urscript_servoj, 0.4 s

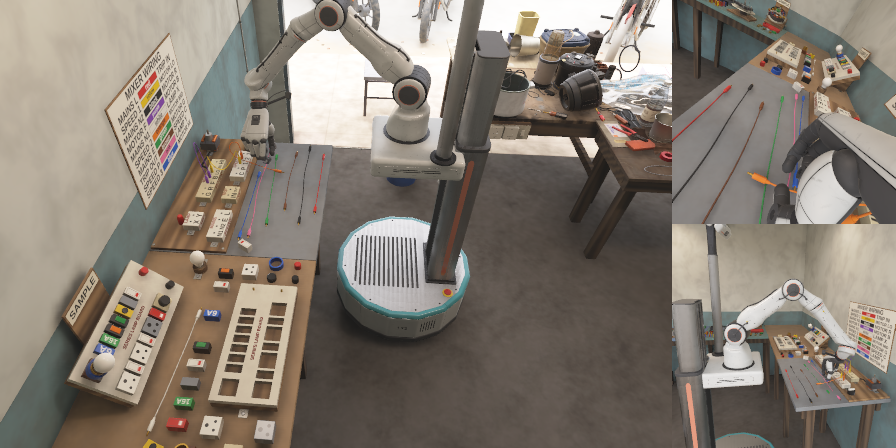R joints 12 45 94 -117 -72 81, 578 24 56, -17 3 -99, 13 99 0, 8, tips 24 46 155, 25 88 157, 9 62 105, -14 57 94, -30 55 84. Torso joints 584. Base. Camera 201 1439 1132, 6 -70 -71, -100 -8 0
servoj([0.2059, 0.7863, 1.6472, -2.0493, -1.2584, 1.4151])
rq_move(241)
set_thumb([0.024, 0.046, 0.155])
set_index([0.025, 0.088, 0.157])
set_middle([0.009, 0.062, 0.105])
set_ring([-0.014, 0.057, 0.094])
set_little([-0.030, 0.055, 0.084])
set_torso([0.584])
set_base([0.000, 0.000, 0.0000])

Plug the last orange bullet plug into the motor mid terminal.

servoj([0.1888, 0.8256, 1.6988, -2.0344, -1.1679, 1.3200])
rq_move(240)
set_thumb([0.023, 0.046, 0.155])
set_index([0.024, 0.088, 0.158])
set_middle([0.009, 0.062, 0.106])
set_little([-0.030, 0.056, 0.084])
set_base([0.000, 0.000, 0.0002])
